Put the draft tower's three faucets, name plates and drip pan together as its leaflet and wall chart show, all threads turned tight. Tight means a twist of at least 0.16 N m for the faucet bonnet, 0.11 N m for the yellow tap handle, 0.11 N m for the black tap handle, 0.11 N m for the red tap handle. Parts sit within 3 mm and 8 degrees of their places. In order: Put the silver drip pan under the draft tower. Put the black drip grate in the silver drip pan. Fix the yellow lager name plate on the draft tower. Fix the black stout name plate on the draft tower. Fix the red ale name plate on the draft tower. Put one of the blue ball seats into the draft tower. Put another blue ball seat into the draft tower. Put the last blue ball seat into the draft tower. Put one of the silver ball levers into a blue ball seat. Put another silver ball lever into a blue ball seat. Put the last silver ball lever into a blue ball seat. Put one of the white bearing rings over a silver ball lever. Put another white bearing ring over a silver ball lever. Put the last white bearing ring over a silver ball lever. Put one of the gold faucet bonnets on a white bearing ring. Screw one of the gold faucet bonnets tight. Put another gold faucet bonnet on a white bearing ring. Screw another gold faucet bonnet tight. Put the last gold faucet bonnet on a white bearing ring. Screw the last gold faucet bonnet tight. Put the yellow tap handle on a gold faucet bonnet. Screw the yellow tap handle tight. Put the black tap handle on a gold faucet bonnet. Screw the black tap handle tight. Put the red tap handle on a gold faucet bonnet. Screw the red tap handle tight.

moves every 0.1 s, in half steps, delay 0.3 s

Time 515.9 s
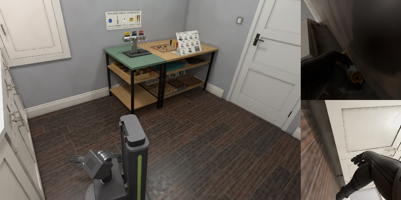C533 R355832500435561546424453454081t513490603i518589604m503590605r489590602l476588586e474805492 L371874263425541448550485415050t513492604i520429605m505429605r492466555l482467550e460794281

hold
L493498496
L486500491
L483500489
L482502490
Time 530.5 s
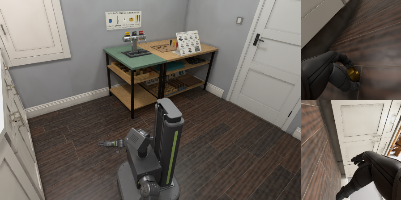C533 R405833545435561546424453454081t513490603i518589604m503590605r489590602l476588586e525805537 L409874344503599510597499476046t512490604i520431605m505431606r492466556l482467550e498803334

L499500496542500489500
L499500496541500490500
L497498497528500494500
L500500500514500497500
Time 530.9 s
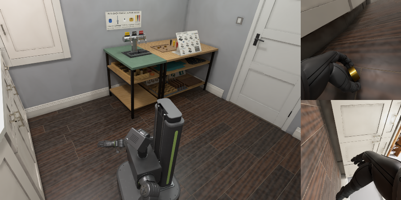C533 R405833545435561546424453454081t513490603i518589604m503590605r489590602l476588586e525805537 L409874344509594534597500475046t512490604i520431605m505431606r492466556l482467550e494805337

L499498501
hold
hold
hold
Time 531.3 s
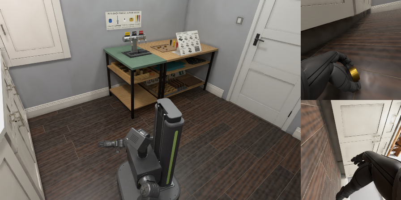C533 R405833545435561546424453454081t513490603i518589604m503590605r489590602l476588586e525805537 L409874344512587548597500475046t512490604i520431605m505431606r492466556l482467550e487806342

Lt500495500i500505500m500506500
hold
Lt500495500i500505500m500506499
Lt500496500i500505500m500506500
Lt500496500i500505500m500506500
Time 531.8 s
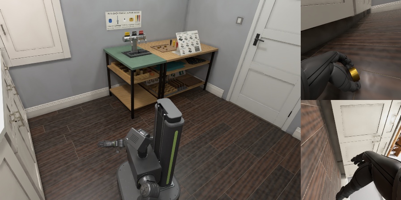C533 R405833545435561546424453454081t513490603i518589604m503590605r489590602l476588586e525805537 L409874344512587548597500475041t512488604i520434605m505434606r492466556l482467550e486806342

Lt500501500i500505500m500505500
Lt501497500i500501500m500501499
Lt501491498i500502499m500502498r500500498l500500499
Lt501485497i499504499m500504498l500500498
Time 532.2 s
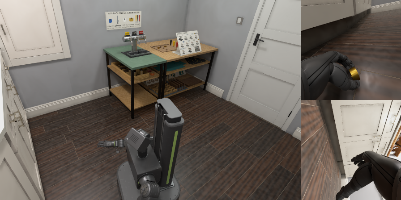C533 R405833545435561546424453454081t513490603i518589604m503590605r489590602l476588586e525805537 L409874344512587548597500475033t512485605i520439606m505440606r492466556l482467550e486806342

Lr500500497
Lt501488498i499507499m500507498l501500498
Lt501489498r500500498l501500498
Lr500500498
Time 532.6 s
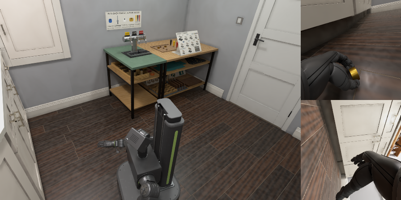C533 R405833545435561546424453454081t513490603i518589604m503590605r489590602l476588586e525805537 L409874344512587548597500475031t513483604i520439605m506440605r492466554l482467548e486806342

Lr500500498l500500498
hold
Lr500500498l500500498
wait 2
Lr500499498l500499499
hold
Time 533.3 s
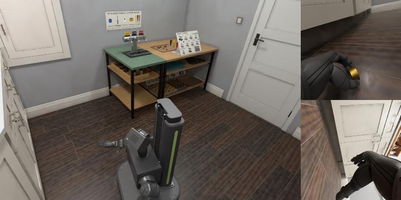C533 R405833545435561546424453454081t513490603i518589604m503590605r489590602l476588586e525805537 L409874344512587548597500475031t512483604i520439606m506440605r492466550l482467545e486806342

hold
hold
hold
Lr500499499l500499499
L501498499
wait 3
L500494500496500501500
L501492501492500503500
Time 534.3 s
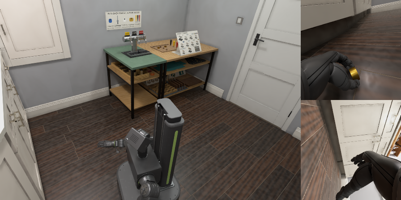C533 R405833545435561546424453454081t513490603i518589604m503590605r489590602l476588586e525805537 L409874344512587548597500475031t512483604i520439606m506440605r492464547l482465542e487806342

L500488503480500506500e534488472
L501488504470500507500
L503490506462500510500
L503492508458500511500
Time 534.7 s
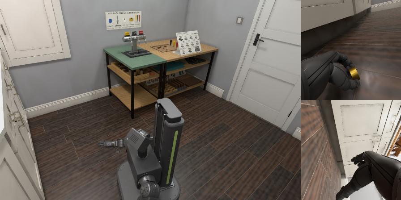C533 R405833545435561546424453454081t513490603i518589604m503590605r489590602l476588586e525805537 L409874344511588546597500475031t512483604i520439606m506440605r492464547l482465542e488806341

L503494508456500513500
L503494508456500513500
L503496508456500513500
L503496508456500513500
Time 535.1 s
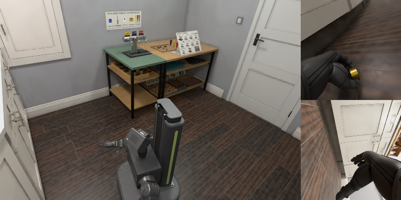C533 R405833545435561546424453454081t513490603i518589604m503590605r489590602l476588586e525805537 L409873344507597524597499476031t513483604i520440605m506440605r492464547l482465542e495803335

L501498510455502511500
L500498508453502513500
L500500508453500513500
L501502507455500514500
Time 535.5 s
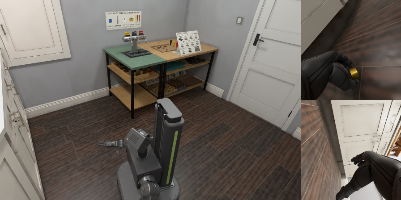C533 R405833545435561546424453454081t513490603i518589604m503590605r489590602l476588586e525805537 L409873345500600498597500476031t513483604i520440605m506440605r492464547l482465542e499800332

L500504506455500514500
L501504504453500513500
L500506506455500511500
L501506504456500513500
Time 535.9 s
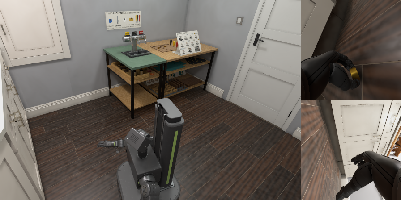C533 R405833545435561546424453454081t513490603i518589604m503590605r489590602l476588586e525805537 L409873345493596472597500475031t513483604i520440605m506440605r492464547l482465542e501803333

L501508504460500511500t499488498i500506499m499506499r499499500
L501510504463500511500
L501508504470500507500
L500508503480500506500
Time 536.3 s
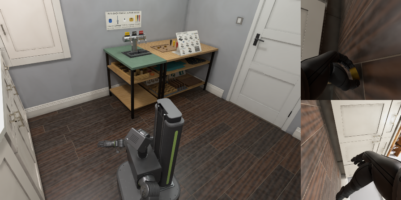C533 R405833545435561546424453454081t513490603i518589604m503590605r489590602l476588586e525805537 L409874345487585449597500475031t513483604i520440605m506440605r492464547l482465542e503809337

L500504503489500503500
hold
hold
hold
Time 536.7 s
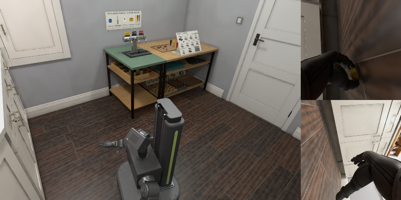C533 R405833545435561546424453454081t513490603i518589604m503590605r489590602l476588586e525805537 L409875345483575436597500475031t511483604i520440606m505440606r491464547l482465542e504813341

Lt501491498i499504499m500505498
Lt500497500i500501500m500502500
Lt500501500i500499500m500499500
Lt500501500i500499500m500498500
Lt500501500i500498500m500498500
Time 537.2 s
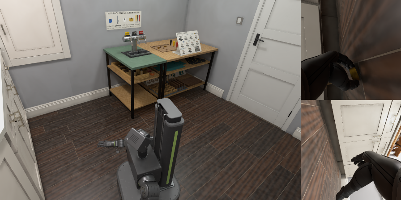C533 R405833545435561546424453454081t513490603i518589604m503590605r489590602l476588586e525805537 L409875345483574435597500475031t511483604i520440605m505440606r491464547l482465542e504814342

Lt500502500i500497500m500498500
Lt500505500i500493500m500494500r500500501l500500501
Lt501505500i500493500m500493500r500502503l500501503
Lr500502506l501502505
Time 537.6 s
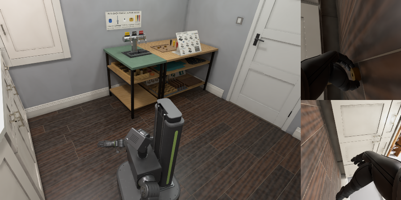C533 R405833545435561546424453454081t513490603i518589604m503590605r490590602l476588586e525805537 L409875346483574435597500475034t512485604i520439606m505438606r491464547l482465542e503814342

Lr500501504l500501503
Lr500500503
Lr500500502l500500501
Lm500500499
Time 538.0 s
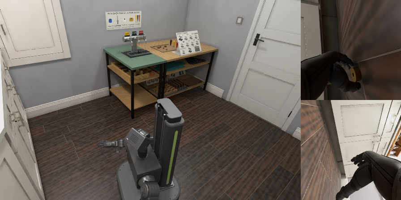C533 R405833545435561546424453454081t513490603i518589604m503590605r489590602l476588586e525805537 L409875345483574435597500475046t512490604i520431606m505431606r491465550l482466545e504814342

Lr500500502l500500501
L500500500501500499500l500500501
L501496499513500496500l500500501e496486487
L500494497527500493500r500501501l501500501
L499490496535500490500l501500501
L499490496540500492500
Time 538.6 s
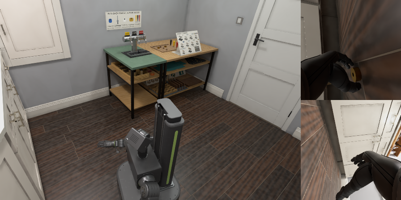C533 R405833545435561546424453454081t513490603i518589604m503590605r489590602l476588586e525805537 L409875346483574435597500475047t512491604i520431606m505431605r491466555l481467548e503814342

L499490496541500490500l500500501
L499492496541500490500
L499494496541500490500
L499494496541500490500
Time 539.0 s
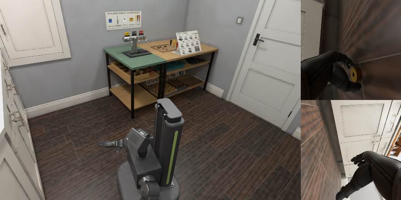C533 R405833545435561546424453454081t513490603i518589604m503590605r489590602l476588586e525805537 L409875345487585449597500475047t512491604i520431606m505431605r491466556l482467549e503810338

L500496494541500490500
L499498496541500490500
L499498496540500489500
L499498496538500490500
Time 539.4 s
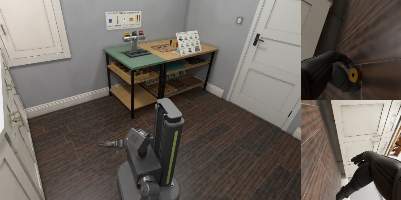C533 R405833545435561546424453454081t513490603i518589604m503590605r489590602l476588586e525805537 L409874345493595471597500475047t512491604i520431606m505431605r491467556l482467550e502805334

L497496497527500493500
L499498499
hold
L500500500503498500500
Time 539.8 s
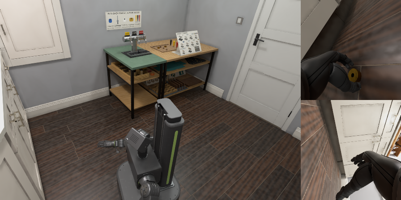C533 R405833545435561546424453454081t513490603i518589604m503590605r489590602l476588586e525805537 L409874345499600493597500475047t512491604i520431606m505431605r491467556l482467550e499800332

hold
hold
hold
L500504494
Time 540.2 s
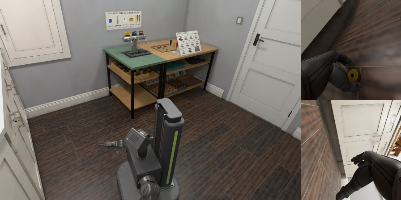C533 R405833545435561546424453454081t513490603i518589604m503590605r489590602l476588586e525805537 L409874345500600500597500475047t512491604i520431606m505431605r491467556l482467550e498799332

L499508490
L497508492
L499506496
hold
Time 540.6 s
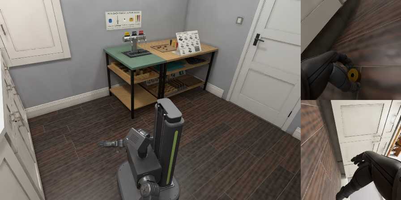C533 R405833545435561546424453454081t513490603i518589604m503590605r489590602l476588586e525805537 L409875345500600500597500476047t512491604i520431606m505431605r491467556l482467550e498800332

hold
L500500500
hold
hold
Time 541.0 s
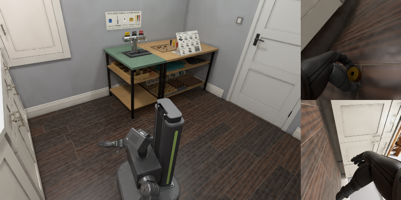C533 R405833545435561546424453454081t513490603i518589604m503590605r489590602l476588586e525805537 L409876344500600500597500476047t512491604i520431606m505431605r491467556l482467550e498800332

Lt500495500i500505500m500505500
hold
Lt500495500i500505500m500505500
Lt500496500i500506500m500505500
Lt500496500i500506500m500504500
Lt500496500i500506500m500504500
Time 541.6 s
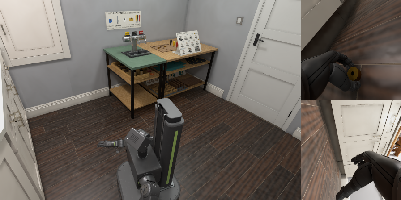C533 R405833545435561546424453454081t513490603i518589604m503590605r489590602l476588586e525805537 L409876344500600500597500476039t513487604i520435606m505435605r491467556l482467550e497800332

Lt500501500i500502500m500504500
Lt500499500i499502499m500499500
Lt501492499i499505499m500502500r500500499
Lt501485497i499507498m500504498r500500497l501500498
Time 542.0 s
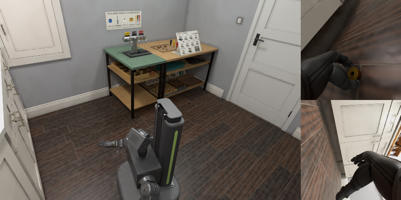C533 R405833545435561546424453454081t513490603i518589604m503590605r489590602l476588586e525805537 L409876344500600500597500476032t512485605i520440606m505440605r491467556l482467550e497800332

Lt501482496i499509498m500507498
hold
Lt502483496i499510498m500508498r500500498l500500498
Lr500500498
Lr500500498l500500498
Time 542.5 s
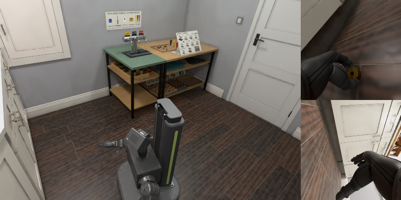C533 R405833545435561546424453454081t513490603i518589604m503590605r489590602l476588586e525805537 L409876344500600500597500476029t512483604i520441605m505440605r491467553l482467548e497800332

Lr500500498l500500498
hold
Lr500499498l500499498
L500494500
L500486500
L500476500r500499498l500499499
L500468500
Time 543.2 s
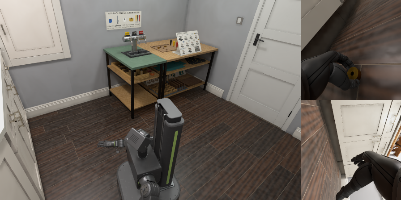C533 R405833545435561546424453454081t513490603i518589604m503590605r489590602l476588586e525805537 L409876344500600500597500476029t512483604i521441606m505441605r492466549l482466544e497800332

L500460500
L500458500
L500464500
L500478500
